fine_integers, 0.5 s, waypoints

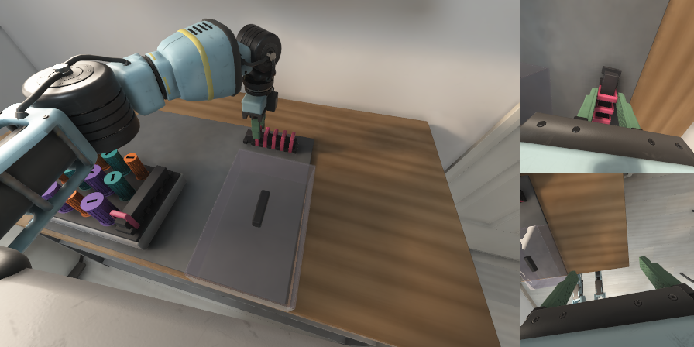R 411 -282 1083, 0 0 -100, 0 -100 0, 110. L 658 110 835, 0 0 -100, 100 -8 0, 33. Base. Head 11 52. Camera 212 15 1224, 60 12 -79, 20 -98 0
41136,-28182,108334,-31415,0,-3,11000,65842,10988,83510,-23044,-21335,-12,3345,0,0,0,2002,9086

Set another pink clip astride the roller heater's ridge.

41143,-28180,108331,-31416,-1,-4,11000,65845,11024,85765,-23050,-21350,-12,0,-5,3,0,1994,9084
